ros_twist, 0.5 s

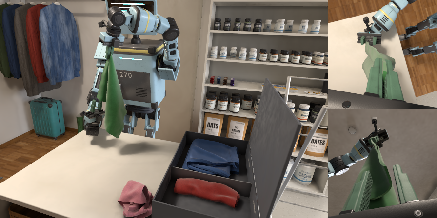R 484 -25 1079, 8 30 95, 96 -28 1, 34. L 468 52 1328, -17 -37 -91, -89 46 -2, 3. Base. Camera 1455 673 1467, -89 -28 -35, -31 95 4

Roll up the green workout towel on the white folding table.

right_twist: {linear: {x: 0.000, y: 0.000, z: 0.000}, angular: {x: 0.00, y: 0.00, z: 0.00}}
right_gripper: {position: 0.034}
left_twist: {linear: {x: 0.000, y: 0.000, z: 0.000}, angular: {x: 0.00, y: 0.00, z: 0.00}}
left_gripper: {position: 0.001}
cmd_vel: {linear: {x: 0.000, y: 0.000}, angular: {z: 0.000}}
